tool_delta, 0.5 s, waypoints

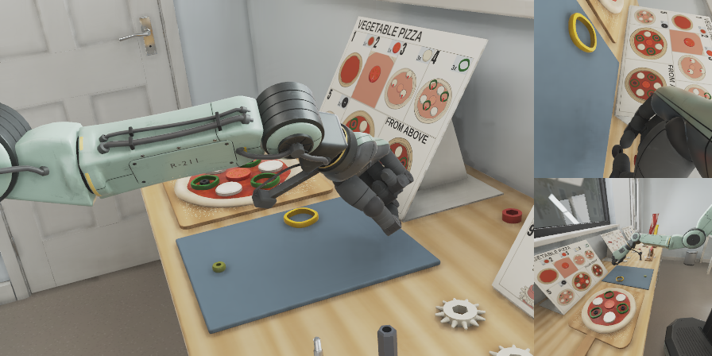R 142 388 708, 58 81 -11, 19 0 98, 3, tips 22 39 129, 25 68 131, 8 53 80, -13 50 72. Base. Camera 1299, -5 39 92, 99 12 0

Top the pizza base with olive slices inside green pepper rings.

R597629405488501483497t501503499i500498499m500500500r500500500
